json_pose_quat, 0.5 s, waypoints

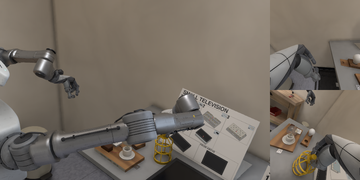R 706 -308 153, 0 1 -100, 20 98 0, 15, tips 15 32 134, 26 63 136, 6 63 135, -11 44 71. L 544 184 188, 19 -42 -89, -89 -45 3, 5, tips 17 -35 122, 19 -66 124, 7 -47 80, -11 -43 71. Camera -245 -1097 1010, 61 64 -46, 74 -67 4
{"right": {"position": [0.706, -0.308, 0.153], "rotation": [0.002, -0.101, -0.995, -0.002], "gripper": 0.015, "thumb": [0.015, 0.032, 0.134], "index": [0.026, 0.063, 0.136], "middle": [0.006, 0.063, 0.135], "ring": [-0.011, 0.044, 0.071]}, "left": {"position": [0.544, 0.184, 0.188], "rotation": [0.134, 0.830, -0.505, 0.195], "gripper": 0.005, "thumb": [0.017, -0.035, 0.122], "index": [0.019, -0.066, 0.124], "middle": [0.007, -0.047, 0.080], "ring": [-0.011, -0.043, 0.071]}}

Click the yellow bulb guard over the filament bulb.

{"right": {"position": [0.705, -0.307, 0.180], "gripper": 0.000, "thumb": [0.017, 0.047, 0.130], "index": [0.025, 0.055, 0.133], "middle": [0.007, 0.055, 0.132], "ring": [-0.011, 0.044, 0.065]}, "left": {"gripper": 0.004, "thumb": [0.018, -0.036, 0.122], "ring": [-0.011, -0.044, 0.070]}}
